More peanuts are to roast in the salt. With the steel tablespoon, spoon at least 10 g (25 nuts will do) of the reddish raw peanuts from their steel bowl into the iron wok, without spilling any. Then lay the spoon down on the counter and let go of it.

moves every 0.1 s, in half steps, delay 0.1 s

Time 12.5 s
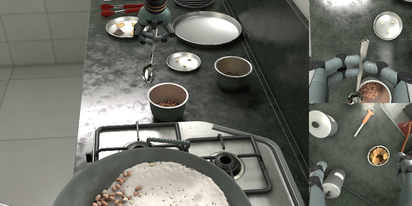C540 R401622286500600500565500576126t500425646i512574647m488574647e343591334 L498658515496592540600505500004t500513629i512492630m488491631e423596510

L531470456557498488500
L525478448559506488500
L517486449554512491500
L511490455544514493500
L504494470530512496500
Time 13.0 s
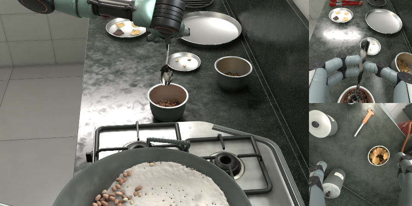C540 R401623286500600500565500576126t500425646i512574647m488574647e343591334 L507650506503563578600495500004t500513629i512492630m488492630e428604481

hold
L496498498
hold
hold
hold
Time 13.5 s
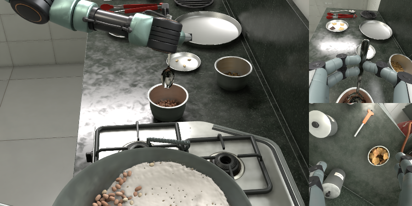C540 R401622286500600500565500576126t500425646i512574647m488574647e343591335 L508649502508552585600494494004t500512629i512492630m488492630e428606475

L498508498502502498500
L500520500504506496500
L500536500506510494500
L502546502508514494500
L502548498508514494500
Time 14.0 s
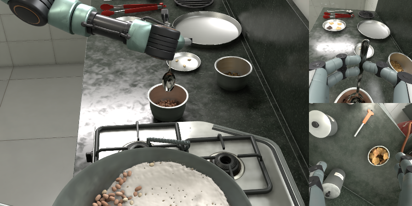C540 R401622286500600500565500576126t500425646i512574647m488574647e343591334 L509654502512550586599492490004t500512629i512492630m488492630e427607474

L502544496506514496500
L502532494502514498500
L500524496500512498500
L500520500496508500500
L498518502492504500500
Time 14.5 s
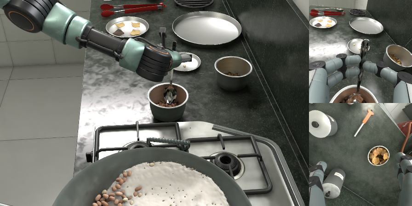C540 R401622286500600500565500576126t500425646i512574647m488574647e343591335 L511665501524546586597490478003t500512629i512492630m488492630e424610471

L498518506486502503500
L498518508482500503500
L499514510478498505500
L494512506476496505500
L494512506476494505500
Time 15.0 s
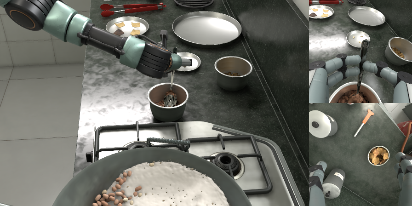C540 R401622286500600500565500576126t500425646i512574647m488574647e343591334 L511671502523558578597490479003t500512629i512492630m488492630e425609476

L494512504476494505500
L496512502476496505500
L494512500478496505500
L492512500478494503500
L492512500478494503500
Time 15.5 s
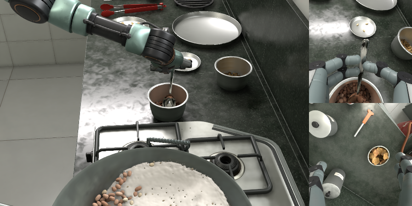C540 R401622286500600500565500576126t500425646i512574647m488574647e343591334 L511675503517573567598491485003t500512629i512492630m488492630e426607479

L490514499478494503500
L492514498478494503500
L492514500478492501500
L490512501478490501500
L488508503478488501500
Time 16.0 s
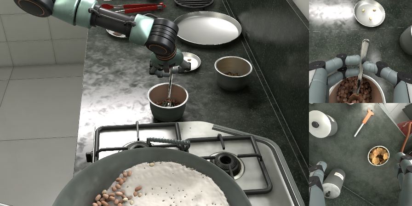C540 R401622286500600500565500576126t500425646i512574647m488574647e343591334 L509680502512584552599491492003t500512629i512493630m488492630e427605483

L488504503478488501500
L488500503478488501500
L488500505478488501500
L488500507478488501500
L489500509478488499500
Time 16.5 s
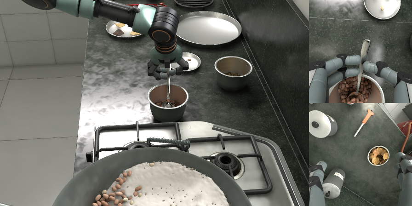C540 R401622286500600500565500576126t500425646i512574647m488574647e343591334 L507682503506593536600492505003t500512629i512493630m488492630e428603488

L486500507476486499500
L485500509474486500500
L483502509472486500500
L483504511472486498500
L481504513474484496500
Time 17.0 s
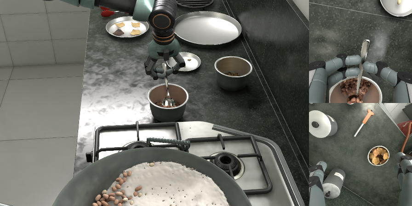C540 R401622286500600500565500576126t500425646i512574647m488574647e343591334 L505683504503599516598495518003t500512629i512493630m488492630e427601496

L481504513474484496500
L481502515474486496500
L481502517476488495500
L481502515476488493500
L481502511476488493500
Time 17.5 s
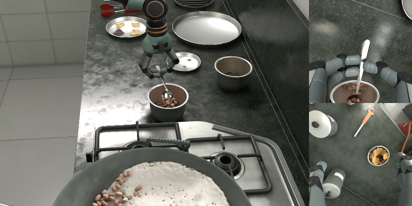C540 R401622286500600500565500576126t500425646i512574647m488574647e343591334 L501685507505600494595497532003t500512629i512493630m488492630e422599507

L483500509480488493500
L484498507484490495500
L488498503488494495500
L492498500490496497500
hold
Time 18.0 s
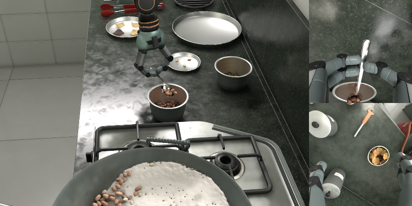C540 R401622286500600500565500576126t500425646i512574647m488574647e343591334 L498686509512597479591498540003t500512629i512493630m488492630e418598515

L496496500
hold
hold
hold
hold
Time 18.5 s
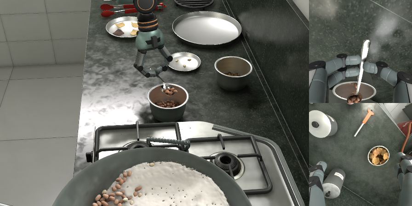C540 R401622286500600500565500576126t500425646i512574647m488574647e343591334 L498686509512596476591498541003t500512629i512493630m488492630e417597515

hold
L490500497492494493500
L486504493485486485500
L482506493481482481500
L481504489481482481500
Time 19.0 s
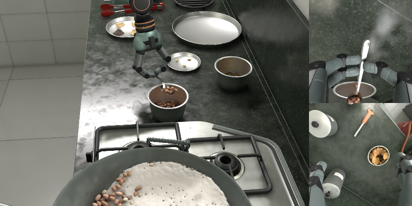C540 R401623286500600500565500576126t500425646i512574647m488574647e343591334 L497687508518594473589496546003t500512629i512493630m488492630e414597520

L483506487481482481500
L487506487483482483500
L491504491487488489500
hold
hold
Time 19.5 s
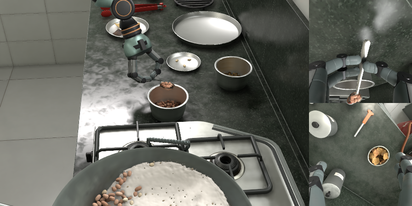C540 R401622286500600500565500576126t500425646i512574647m488574647e343591334 L494689506536586464580492559003t500512629i512493630m488492630e407595528

hold
hold
hold
hold
L500486502504504502500
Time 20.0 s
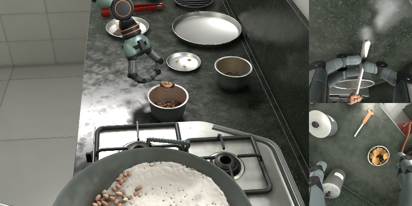C540 R401622286500600500565500576126t500425646i512574647m488574647e343591334 L494689505536586463580492559003t500512629i512493630m488492630e406595528

L504476504508506504500
L508462505512510505500
L512450507515514509500
L520432503519520513500
L530420496523524515500
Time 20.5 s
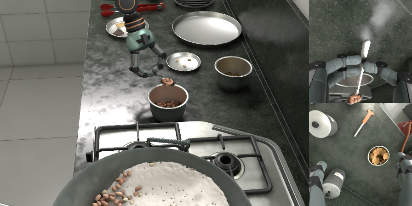C540 R401622286500600500565500576126t500425646i512574647m488574647e343591334 L496683507530590467584491553003t500512629i512493630m488492630e410590529

L535420486521524511500
L536428472514524505500t500496498i500502499m500503499
L525444450506520502500
L516454433502518500500t500495497i500503499m500504498
L507460423500514500500
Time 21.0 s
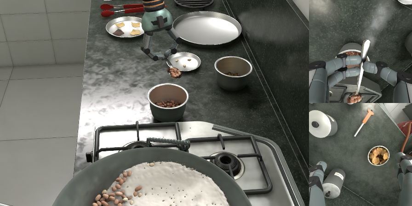C540 R401622286500600500565500576126t500425646i512574647m488574647e343591334 L505666501517596476594491533003t500512629i512493630m488492630e418587523

L503460420498512500500
L501456414498510500500
L500452410500510498500
L496452406500508498500
L492458406
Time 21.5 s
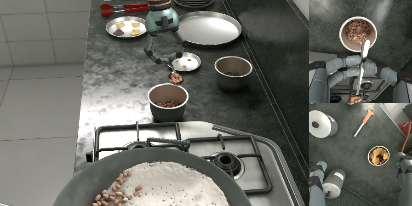C540 R401622286500600500565500576126t500425646i512574647m488574647e343591334 L507656480515596474597491523002t500512629i512493630m488492630e422591517

L486466403
L484474401
L482478399
L482478401
L478476399
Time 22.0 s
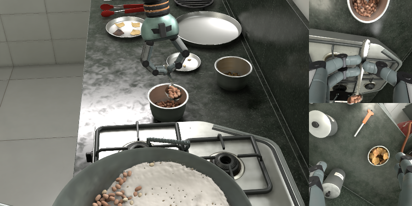C540 R401622286500600500565500576126t500425646i512574647m488574647e343591334 L505648455515596474597491521002t500512629i512493630m488492630e424599505

L478474399500498500500
L482478399500496500500
L488484399498494500500
L492486398498494500500
L494488400500494500500
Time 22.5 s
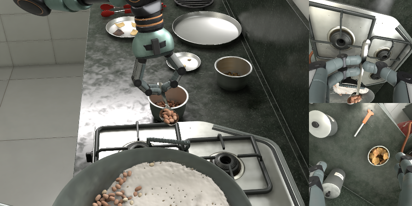C540 R401622286500600500565500576126t500425646i512574647m488574647e343591335 L501643429515595474597491524002t500512629i512493630m488493630e425607484

L496486398500492500500
L496488402500492500500
L494490406500492500500
L495496416500494498500
L495498418500494496500
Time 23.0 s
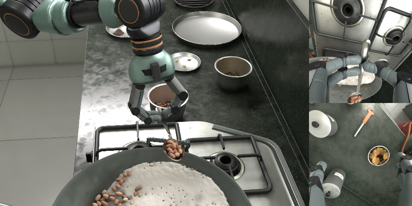C540 R401623286500600500565500576126t500425646i512574647m488574647e343591335 L501641404516596475595492530002t500512629i512493630m488493630e426607459

L495500426504494494500
L497502450511496485500
L499504476518496475500
L498506492522498469500
L498504496524500468500
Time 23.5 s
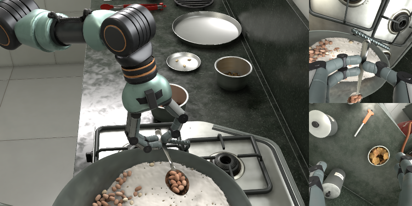C540 R401623285500600500565500576126t500425646i512574647m488574647e343591335 L501642388526595483592481533002t500512629i512493630m488493630e422605443

L498502496524500468500
L500502494524502468500
L500502494524504468500
L500500496524504468500
L500496498524506470500
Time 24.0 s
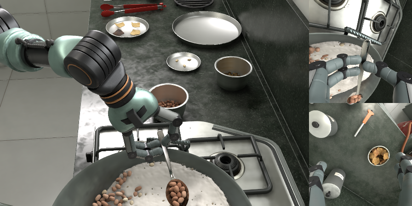C540 R401622286500600500565500576126t500425646i512574647m488574647e343591335 L502643387551586503583450524002t500512629i512493630m488493630e412610436

L500494500526506470500
L500492500526508470500
L500492498524508470500
L500490496524510470500
L500488496526512472500
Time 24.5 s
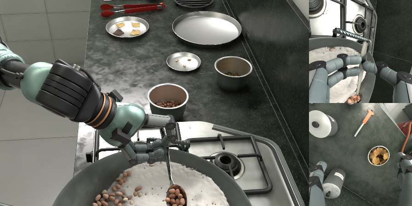C540 R401622286500600500565500576126t500425646i512574647m488574647e343591335 L503642387572568516568427505002t500512629i512493630m488493630e403613431

L500490496526512472500
L502488498526514472500
L500486496524514474500
L500484496524516474500
L502482494524516474500
